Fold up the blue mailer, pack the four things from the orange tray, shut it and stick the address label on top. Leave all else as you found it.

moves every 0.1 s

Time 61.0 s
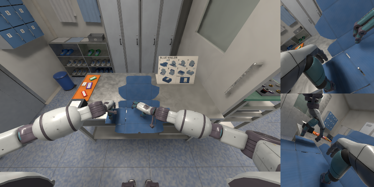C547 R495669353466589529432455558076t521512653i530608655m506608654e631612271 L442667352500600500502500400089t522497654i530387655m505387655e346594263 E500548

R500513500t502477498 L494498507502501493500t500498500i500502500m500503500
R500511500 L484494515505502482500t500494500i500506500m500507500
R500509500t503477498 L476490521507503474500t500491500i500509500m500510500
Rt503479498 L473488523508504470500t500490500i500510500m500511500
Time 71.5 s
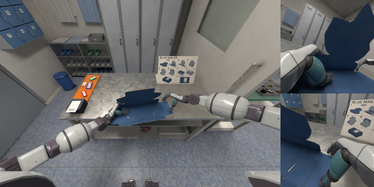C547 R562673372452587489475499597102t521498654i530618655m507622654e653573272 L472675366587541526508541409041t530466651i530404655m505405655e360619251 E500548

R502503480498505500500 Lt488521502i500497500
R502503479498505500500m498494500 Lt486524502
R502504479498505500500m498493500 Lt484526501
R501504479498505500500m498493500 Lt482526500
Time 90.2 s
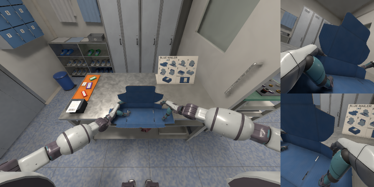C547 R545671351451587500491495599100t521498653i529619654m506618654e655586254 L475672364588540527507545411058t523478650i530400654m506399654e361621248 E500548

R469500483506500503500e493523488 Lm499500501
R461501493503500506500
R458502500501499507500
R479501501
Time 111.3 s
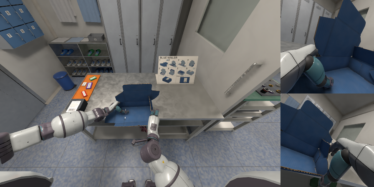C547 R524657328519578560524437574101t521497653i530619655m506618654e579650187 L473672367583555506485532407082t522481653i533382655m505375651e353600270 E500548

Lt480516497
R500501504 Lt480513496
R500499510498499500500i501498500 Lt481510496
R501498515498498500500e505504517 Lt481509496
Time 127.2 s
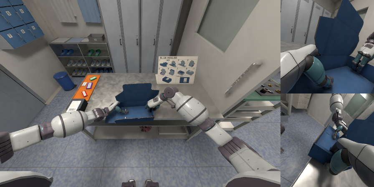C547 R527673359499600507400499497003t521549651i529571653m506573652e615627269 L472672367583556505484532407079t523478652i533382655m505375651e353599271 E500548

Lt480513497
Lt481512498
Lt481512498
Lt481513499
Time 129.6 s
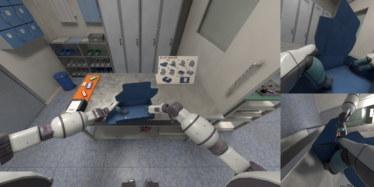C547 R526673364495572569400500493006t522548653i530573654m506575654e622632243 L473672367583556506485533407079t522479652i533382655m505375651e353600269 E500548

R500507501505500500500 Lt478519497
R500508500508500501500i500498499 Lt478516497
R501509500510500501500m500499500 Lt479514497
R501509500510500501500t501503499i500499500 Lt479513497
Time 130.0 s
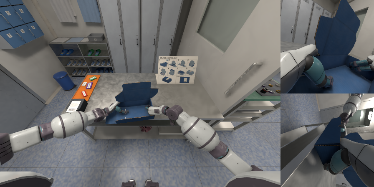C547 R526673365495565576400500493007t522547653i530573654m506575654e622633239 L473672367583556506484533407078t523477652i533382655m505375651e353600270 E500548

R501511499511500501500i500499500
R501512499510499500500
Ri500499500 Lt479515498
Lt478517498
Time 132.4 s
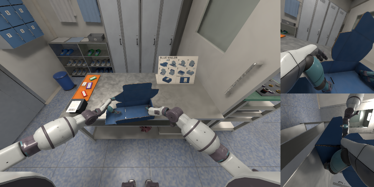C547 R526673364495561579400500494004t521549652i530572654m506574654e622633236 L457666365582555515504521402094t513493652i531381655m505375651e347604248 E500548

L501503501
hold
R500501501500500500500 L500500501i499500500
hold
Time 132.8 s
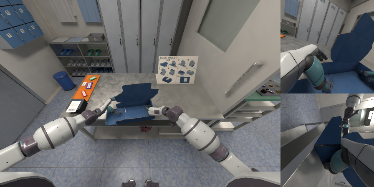C547 R526672364496564576400500495004t521549652i530572654m506574654e621634236 L457665365582555515504521402094t513493652i530381655m505375651e347603248 E500548

hold
hold
hold
R500507497506499501500 L489498497497499499500
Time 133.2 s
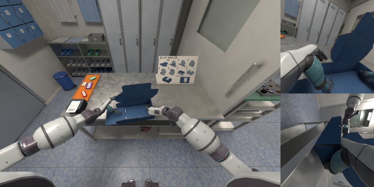C547 R526672364495561579400500494004t521549652i530572654m506574654e622633236 L457665365582555515504520402094t513493652i530381655m505375651e347603248 E500548

R500511496509499501500 L479493497495499498500
R501512496 L473487498494500499500
R501514497504499500500 L473485499493500499500
L478478501493500499500
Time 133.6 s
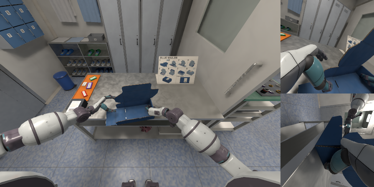C547 R526672364495558581400500494004t521549652i529572654m506574654e623633235 L446659365583555511506512401094t513493652i530381655m505375651e340588252 E500548

L489471500493501498500
L497467500493501498500
R501512497506499501500 L502468500494500498500
L506470499495500498500
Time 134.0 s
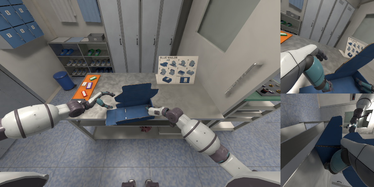C547 R526672364496560580400500495004t521549652i529572654m506574654e622634235 L444645364584553507506502400094t513493652i530381655m505375651e334571256 E500548

L505479499496501499500
hold
hold
hold
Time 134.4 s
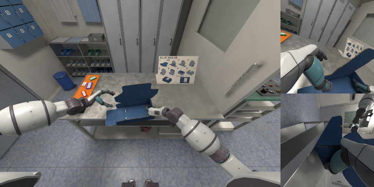C547 R526672364496560580400500495004t521549652i529572654m506574654e622634235 L444641364585553505506500400094t513493652i530381655m505375651e333565258 E500548

hold
R501511498
hold
L502500501
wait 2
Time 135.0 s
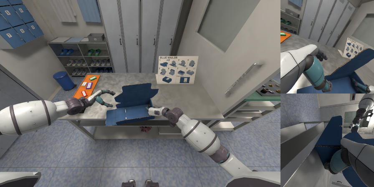C547 R526672364496560580400500495004t521549652i529572654m506574654e622634235 L445641364585553504505500400094t513493652i530381655m505375651e333565258 E500548

hold
L506499503500499501500t508508501i500502499m501508504
L511498505t508510501i500501499m501506504
L513498506500498502500m501505503e505525494
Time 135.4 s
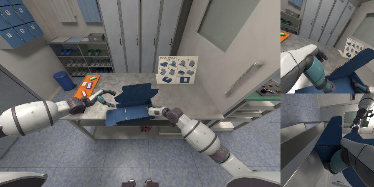C547 R526672364495560580400500495004t521549652i529572654m506574654e622634235 L448640365584554505506500400099t520501653i530383654m505381654e334569256 E500548

L512497508500498502500i500499500e506524495
L509498512500498502500e507520500
L506497521
L503498527500499501500
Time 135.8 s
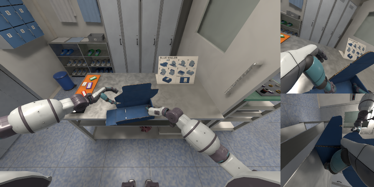C547 R526672364496559580400500495004t521549652i529572654m506574654e622634235 L451639372583556507508500400100t521503653i530382654m506382655e337576258 E500548

L499498530
L497499528
L496500525t500499500
L497501522
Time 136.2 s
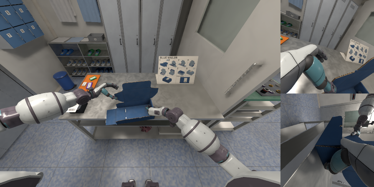C547 R527673364496560580400500495004t521549652i529572654m506574654e622634235 L450639382583556507508500400101t521503653i530382654m506382655e339573268 E500548

L498501521
L498500517
L498500510t500498501
Lt500497501
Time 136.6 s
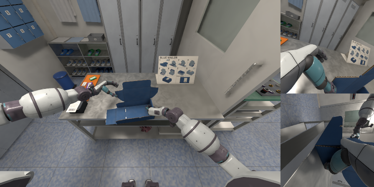C547 R527673364497560580400500496004t521549652i529572654m506574654e621634235 L450638388583556507509500400102t521504653i530382654m506382655e341569274 E500548

hold
L496502496500500502500
L488504488499500505500t500497500
L481508481499499508500t500497500
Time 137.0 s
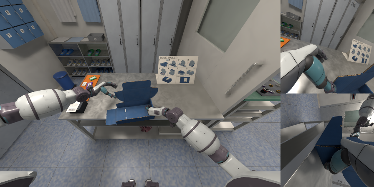C547 R527673364496560580400500495004t521549652i529572654m506574654e621634235 L446640384580560507509500400099t522502653i530382654m506382655e339569271 E500548

L479513477499500510500
L483520474498500511500t499500500
L486524473498500512500t500502500
L488530470498501513500
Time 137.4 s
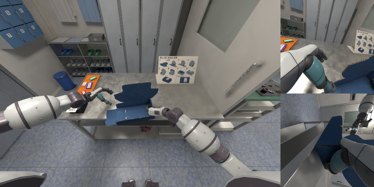C547 R526672364495560580400500495004t521549652i529572654m506574654e622634235 L438649373568573506509500400099t521502653i530382654m506382655e336571260 E500548

L490532469499501513500
L492535468499502514500
L494537467498503515500
L497529474498502512500
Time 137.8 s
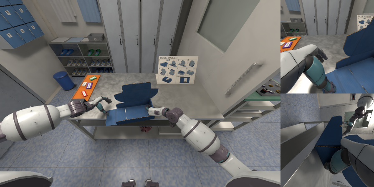C547 R526672364495560580400500495004t521549652i529572654m506574654e622634235 L433664359552585504506500400100t521502653i530382654m506382655e334574253 E500548

L499515487499501506500
hold
hold
hold
hold
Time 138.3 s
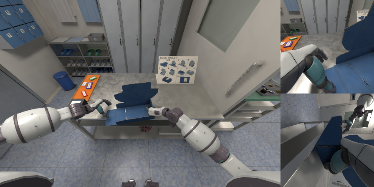C547 R526672364496560580400500495004t521549652i529572654m506574654e622634235 L433666357550587503506500400100t521502653i530382654m506382655e334574252 E500548

L517505503e505509509
L532509503
L539510499
L535509492502500501500
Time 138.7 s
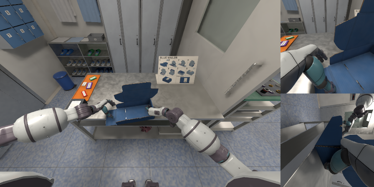C547 R526672364495560580400500495004t521549652i529572654m506574654e622634235 L443669357550587503506500400100t521502653i530382654m506382655e338581256 E500548

L530506481504500502500
L527503475506500502500
L531500483506500500500
L537500495505501497500e514526502
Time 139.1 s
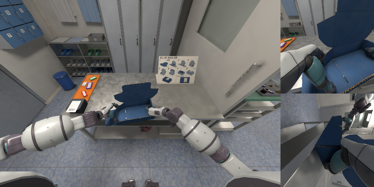C547 R527672364495559580400500494004t521549652i529572654m506574654e623633236 L455670349548587510506508400100t521502653i529381654m506382655e341591253 E500548

L540501505503501494500e517526509
L535501508502501494500
L504500501502501498500i502501501
L469498492502500504500
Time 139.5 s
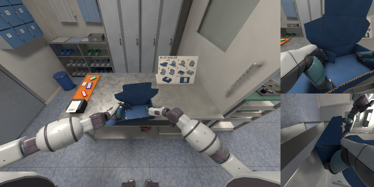C547 R526672364496560580400500495004t521549652i529572654m506574654e621634235 L466670350553584513506511401099t522502653i529383655m506382655e346599253 E500548

L450496486502500506500
L451495485502500506500e476463477
L468492479504500504500e481470477
L490490475506500502500i500499499
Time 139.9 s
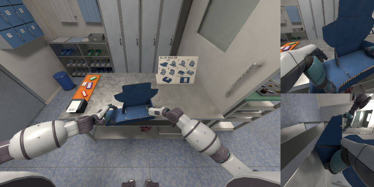C547 R527672364495560580400500494004t521549652i529572654m506574654e623633235 L447667343547587517505517402099t522502653i530382655m506382655e336585244 E500548

L514495482504500501500
L528502498
L523507519495499499500
L511509533491498497500
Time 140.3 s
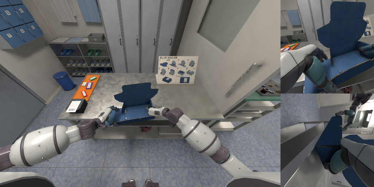C547 R526672364495559580400500494004t521549652i529572654m506574654e622633235 L454666341546587519506518402100t522502653i530382654m506382655e339590244 E500548

L513509530491497493500e512511526
L521511519493496489500
L528508511496496490500
L531505507498496492500t501498500
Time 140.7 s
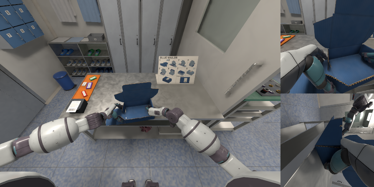C547 R527672364496560580400500495004t521549652i529572654m506574654e622634235 L462670350556582512512506401101t520503653i530381654m506382655e345597252 E500548

L533503507499497493500
L533504506499498493500t504499500
L524503504500498495500t508500501e514518504
L508501501t506502500i500499500
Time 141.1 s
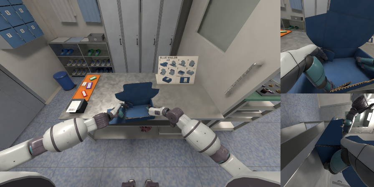C547 R527672364496560580400500495004t521548652i529571654m506573654e622634235 L474671352563577512516503401095t520499653i530382654m505384655e351606254 E500548

L485497497501500502500
L465494494502500504500t503504500m502496500
L454492493502500505500t501504500
L456492492501500505500t499502500m500499500e475464485
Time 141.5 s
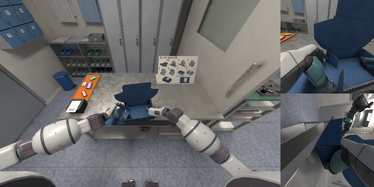C547 R527672364496560580400500495004t521549652i529571654m506574654e622634235 L462668350559579515516506401101t524503654i530382654m507381655e344598249 E500548

L473495495t498500500
L491499499t497499500m499501500
hold
hold
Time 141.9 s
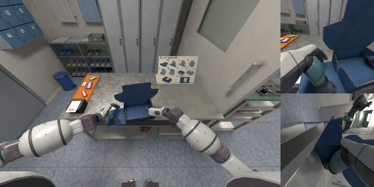C547 R526672364495560580400500494004t521549652i529572654m506574654e622633235 L454667348557580515516507402100t522503653i530382654m506382655e340592247 E500548

hold
hold
L500501501
hold
hold
L500501501
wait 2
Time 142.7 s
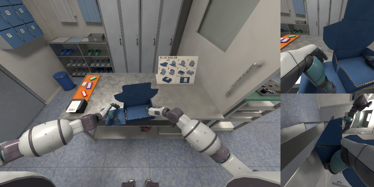C547 R526672364495560580400500494004t521549652i529572654m506574654e622633235 L454667349557581515516507402100t521502653i530382654m506382655e340592247 E500548

L482502485500500501500
L464503469500500502500
L455503461
L457503462499500501500
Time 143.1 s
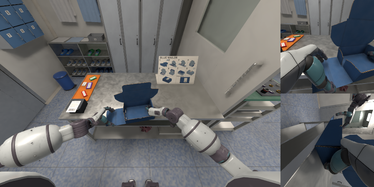C547 R527672364495560580400500494004t521549652i529571654m506574654e622633235 L442668338556582516516508402100t521502653i530382654m506382655e334581237 E500548

L460505465e483455478
L464506467499500499500e486456483
L470510472500501497500
L479514478501501495500
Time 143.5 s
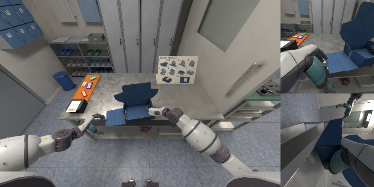C547 R526672364495560580400500494004t521549652i529572654m506574654e622633235 L425670324557581516516508402100t521502653i530382654m506382655e328564228 E500548

L485518482501501493500
L487519484501500493500
L493520489501500495500
L500521496502501496500
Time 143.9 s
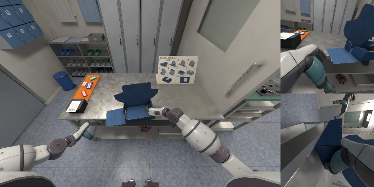C547 R526672364495560580400500494004t521549652i529572654m506574654e623633235 L421677318564575517516508402100t521502653i530382654m506382655e328567221 E500548

L505521501502501496500e513539474
L505522501502500497500e520548461
L507520501501499498500e523547462
L518513503501499498500e513528492
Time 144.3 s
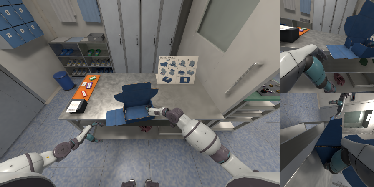C547 R527672363495560580400500494004t521549652i529572654m506574654e623633235 L423686317568571518516510402100t521502653i530382654m506382655e336586206 E500548

L529505507e502511519
L524490507500500502500e491489530
L514474504499500504500e484469531
L509464507500499506500e483462533
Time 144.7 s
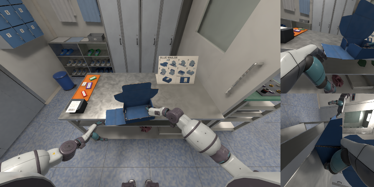C547 R527672363495560580400500494004t521549652i529572654m506574654e623633235 L432682319567572519516511402100t521502653i530382654m506382655e334583216 E500548

L510465511500497508500e488470529
L513468515501496510500e494483525
L516469519502496511500
L521472520503494513500
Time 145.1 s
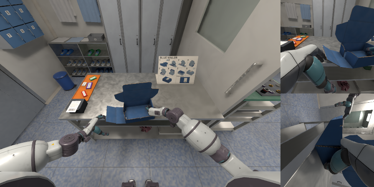C547 R527672364495560580400500494004t521549652i529572654m506574654e622633235 L436668325555580524520515403100t521502653i529382654m506382655e330575227 E500548

L526475519504492516500
L530478518505491519500
L533481517506490520500
L535485515506489520500e543573524
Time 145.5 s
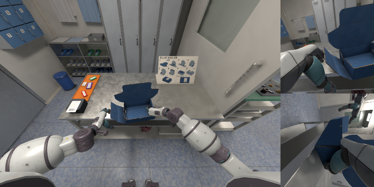C547 R527672364495560580400500494004t521549652i529571654m506574654e622633235 L447659332529589535527528408100t521502653i529382654m506382655e339594234 E500548

L536488513505488521500
L536491511504488521500i501500501
L537495509503489520500
L537498507504490518500e566555528
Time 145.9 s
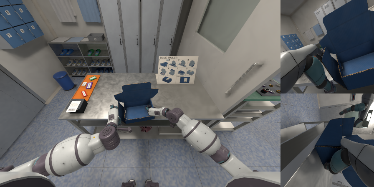C547 R527672363495560580400500494004t521549652i529572654m506574654e622633235 L460655336497590543531542415100t521502653i530381655m506382655e363624245 E500548

L533499507507492514500e554539522
L524501506508495510500i500501500e538524513
L513501504506498505500
Li500500499
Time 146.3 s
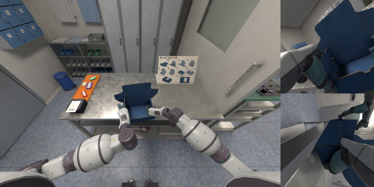C547 R526672364495560580400500494004t521549652i529572654m506574654e622633235 L470654338480584551530554422100t521502653i530382655m506382655e380635251 E500548

Lt500499500i500499500
Lt500494501i500501501m500502500
L503501503499500500500t500490501i500504501m500503500
L509502506497502500500
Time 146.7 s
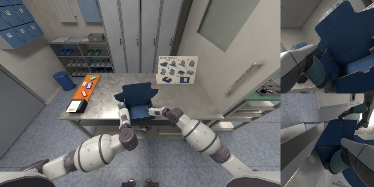C547 R527672364495560580400500494004t521549652i529571654m506574654e622633235 L470654339481584551530554422096t521500654i530383656m506383655e380636251 E500548

L515504510494506500500i500504500
L516508512490510501500m500502500
L514511512486513504500t502498500i501501500m500501500e497492520
L510512511483513505500t502500500e497490523
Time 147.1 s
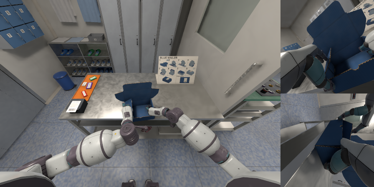C547 R527673364497560580400500496004t521548652i529571654m506573654e621634235 L476657341483590541518544412090t520496654i529385655m506386655e381634257 E500548

L507509509480511505500t502501500e500491524
L502501507478508502500i501500500e500490524
L499493505476507499500t501501500i501500500
L497490504475507498500
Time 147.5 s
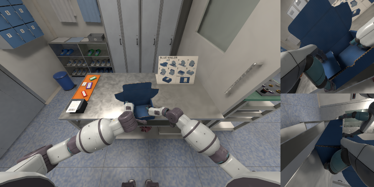C547 R527673364497560580400500496004t521549652i529571654m506573654e621634234 L477658342482597515505516401092t521497654i530385655m505385654e381630266 E500548

L496490503477510498500t500503499i500498499m501497500
L494494504484516500500t500503499m501498500
L491498504491522500500t500504499i500498499m501496500
L490500504495522500500t500503500i500498500m500496500
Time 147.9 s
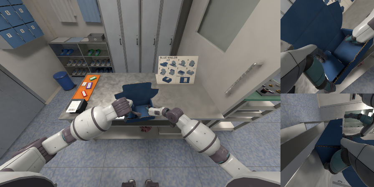C547 R527673364496560580400500495004t521549652i529571654m506573654e621634234 L474655343482598496482493402096t521501653i530383654m506384654e376624272 E500548

L493500503498513499500i500499500
L498501502499504499500m500496500
hold
R501501501500500500500 L501501501500500500500
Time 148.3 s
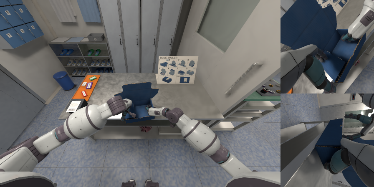C547 R527672364496560580400500495004t521549652i529571654m506573654e622634235 L473654343482598497471492405101t521503653i530382654m506381654e372620271 E500548

Lm500498501
Lm500500501
Lm500501500
hold
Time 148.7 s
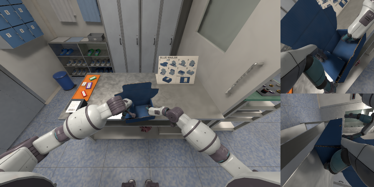C547 R527672363496561579400500495004t521549652i529572654m506574654e622634235 L473654343482598498471493405101t521503653i530382654m506381655e372620271 E500548

Lm500501500
R499503500 L499503500499501500500
R499507499505499501500 L497503500498505500500i500500501
R498510499508498501500 L495503500497510500500
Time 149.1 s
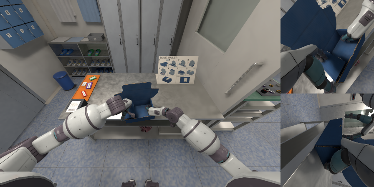C547 R527672364496559580400500495004t521549652i530571654m506574654e622634234 L472654343482598498468492406100t521503653i530382655m506382655e370619271 E500548

R499511499 L492503501497517500500
R499512500505499501500 L491503503498520500500
R499512500 L494502504498514500500i500500499
hold
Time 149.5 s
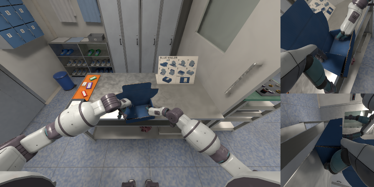C547 R527672364495559580400500495004t521549652i529571654m506574654e622633235 L470654344481598500447489416100t521503653i530382655m506382655e364613271 E500548

L500501501
Lm500499500
L500501502500501500500t500498500i500503500m500502500
L499502507501508499500t500495500i500506500m500505500
